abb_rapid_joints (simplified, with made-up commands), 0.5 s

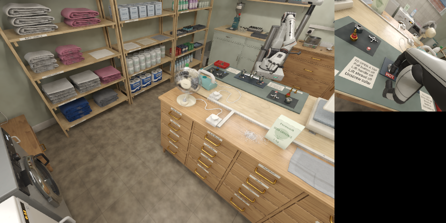R joints -5 -20 135 -44 42 43, 492 -20 970, 0 -2 -100, 89 -45 0, 12, tips 24 43 155, 25 90 156, 9 62 105, -14 57 94, -30 55 84. Torso joints 436. Base. Camera 2167 -426 1662, -69 -29 -66, -40 91 2
MoveAbsJ [-4.7,-19.6,135.2,-44.5,42.5,42.6], v10, fine, tool0;
g_MoveTo 11.7;
Set_thumb [24.5,43.0,154.9];
Set_index [24.8,90.0,156.4];
Set_middle [9.2,62.0,105.3];
Set_ring [-14.0,57.2,93.7];
Set_little [-30.2,55.3,84.4];
Set_torso [436.3];
Set_base [0.0,0.0,0.0];

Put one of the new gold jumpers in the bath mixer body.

MoveAbsJ [-15.1,-8.4,130.3,-38.5,30.6,38.2], v300, fine, tool0;
g_MoveTo 11.3;
Set_thumb [24.4,43.1,154.9];
Set_index [24.9,89.7,156.0];
Set_middle [9.2,62.2,105.5];
Set_ring [-14.0,57.3,93.0];
Set_little [-29.9,55.3,84.2];
Set_base [-0.1,0.0,0.0];
